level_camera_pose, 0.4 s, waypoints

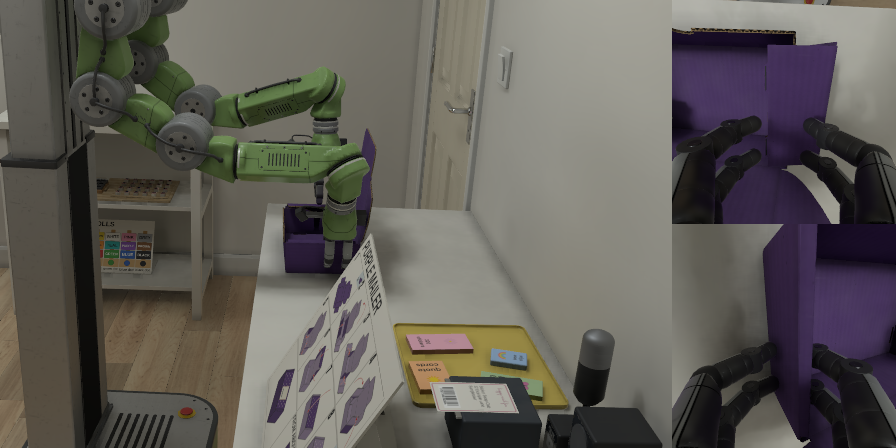R 33 653 1566, -2 92 38, -5 -38 92, 8, tips 18 -13 145, 18 11 144, -18 11 144, -18 -13 144. L 8 585 1787, 6 99 -9, -8 9 99, 39, tips 18 25 146, 18 -30 147, -18 -31 147, -18 25 147. Base. Camera 689, 2 34 94, 100 -5 0
R508663641498592538495462592008t500500500i500500500m500500500r500500500 L502646697506599491492509599039t500500500i500500500m500500500r500500500 B500500500

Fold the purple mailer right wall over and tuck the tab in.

R508663641498592538495462592000t500502498i500496498m500494498r500504499 L496642681505593464493536593032t500493500i500501499m500508499r500492500
